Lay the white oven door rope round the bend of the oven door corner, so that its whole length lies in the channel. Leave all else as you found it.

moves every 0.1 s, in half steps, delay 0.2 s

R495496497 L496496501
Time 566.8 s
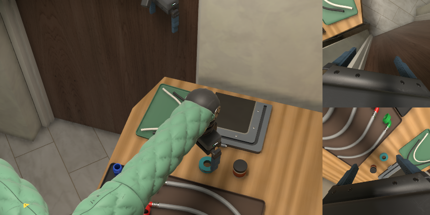C553 R521806443500600500438500578110e447724343 L497810578500600500438500578110e377769620

hold
R495494495
R494496493500498500500
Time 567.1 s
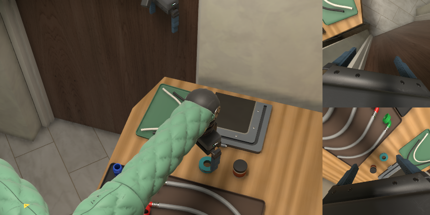C553 R521806443500600500438500578110e447723343 L497810579500600500438500578110e377769620

R493496491500496500500e508482512
R493498490500496500500e508480512 L498496499
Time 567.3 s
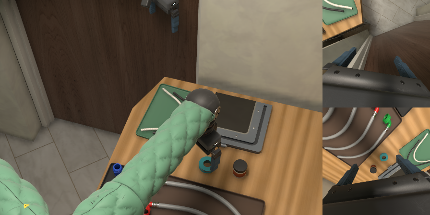C553 R521806443500600500437500578110e446724342 L497810579500600500438500578110e377769621

R493500490500494500500e507486510
R494500487501492502500e507490509
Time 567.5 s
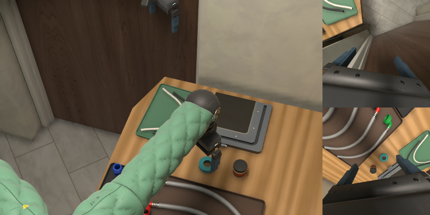C553 R521806442500600500436500577110e446724342 L497810578500600500438500578110e377769620

R492502486501492502500e504488505 L496498501
R491502484502490501500e504488507
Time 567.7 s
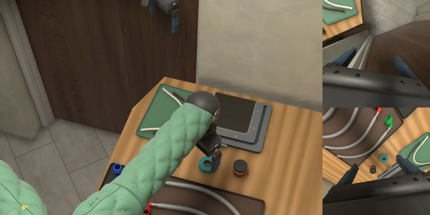C553 R520807441499600500433499575110e446724342 L497810578500600500438500578110e377769620

R491502484502488501500e504488507
R491504484501488502500
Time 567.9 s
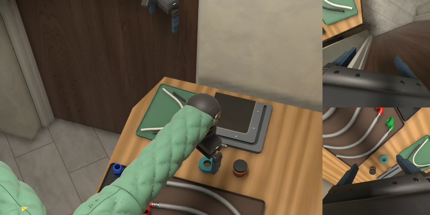C553 R520808440498600501431498572110e445724341 L497810578500600500438500578110e377769620

R489506484501486502500
R487508485502484501500
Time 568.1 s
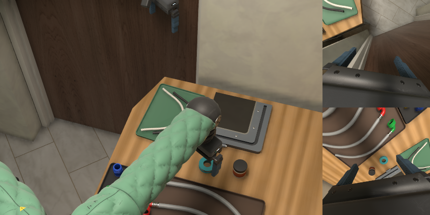C553 R520809439497600502427497569110e444723341 L497810579500600500438500578110e377769621

R488508487502484501500e504526499
R488510489503482503500e505544496
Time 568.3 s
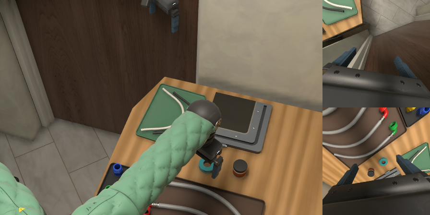C553 R519810437496600502423496564110e443724340 L497810579500600500438500578110e377769620

R487514491503478503500e504562493
R488514493505478503500e505566495
